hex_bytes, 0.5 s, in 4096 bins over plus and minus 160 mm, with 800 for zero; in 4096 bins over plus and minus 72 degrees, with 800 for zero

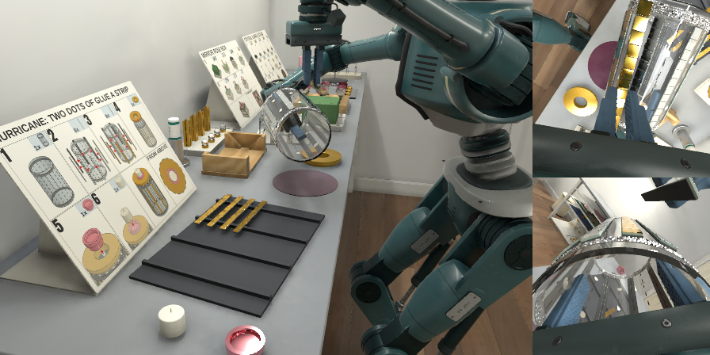R 62 273 970, 20 1 -98, -45 -89 -10, 82. L 101 179 966, 1 100 2, -98 1 -21, 12. Base. Camera 459, 0 40 92, 100 0 0

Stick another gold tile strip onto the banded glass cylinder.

8008008008008008000007DF8038097FA80080EEEA800800800
